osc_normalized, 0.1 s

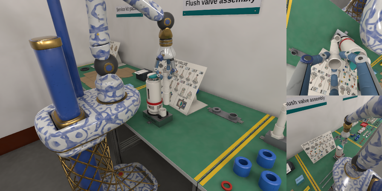R 300 -152 282, 0 1 -100, -1 100 1, 27, tips 0 -21 146, 19 12 146, -19 11 146. Base. Camera -269 -747 593, 51 73 -45, 79 -60 -8

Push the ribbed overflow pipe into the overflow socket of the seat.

[-0.016, 0.006, -0.034, 0.000, 0.000, 0.000, 0.83, 0.000, 0.000, 0.000, 0.000, 0.000, 0.000, 0.000, 0.000, 0.000, 0.000, 0.000, 0.000]
